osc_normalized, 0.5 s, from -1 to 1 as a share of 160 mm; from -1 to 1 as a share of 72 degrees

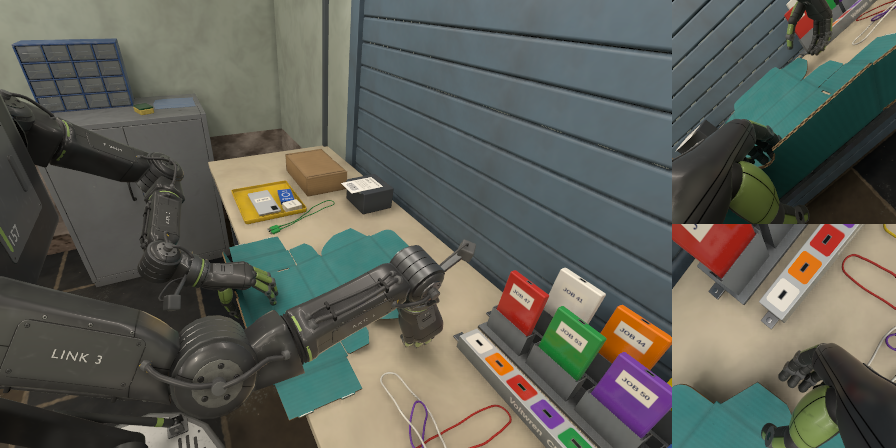R 675 -178 63, 19 77 -61, 26 -64 -72, 52, tips 15 13 124, 21 81 125, 4 80 125, -12 81 122, -27 83 109. L 400 13 3, 33 -5 -94, -93 15 -33, 65, tips 15 -7 125, 21 -87 126, 4 -87 125, -12 -87 122, -27 -89 109. Base. Camera 319 -568 592, 36 76 -55, 91 -42 2

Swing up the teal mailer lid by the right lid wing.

[0.002, 0.026, -0.088, 0.000, 0.000, 0.000, -0.09, 0.000, 0.000, 0.000, 0.000, 0.000, 0.000, 0.000, 0.000, 0.000, 0.000, 0.000, 0.000, 0.000, 0.000, 0.000, 0.000, 0.000, 0.000, 0.000, 0.000, 0.000, -0.38, 0.000, 0.000, 0.000, 0.000, 0.000, 0.000, -0.006, -0.003, 0.004, 0.000, 0.000, 0.000, 0.000, 0.000, 0.000, 0.000, 0.000, 0.000]
